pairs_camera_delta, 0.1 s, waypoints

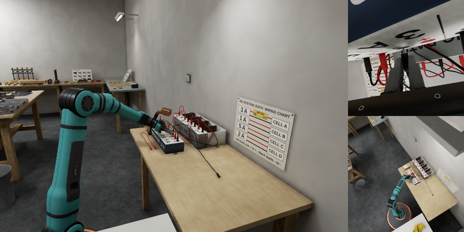R -15 113 1453, 89 43 14, -2 -29 96, 10. Camera 619, 1 -96 -28

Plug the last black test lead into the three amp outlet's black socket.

position x=+0 y=+15 z=+4 rotation rx=-0.2 ry=+0.2 rz=-0.2 grip=-10
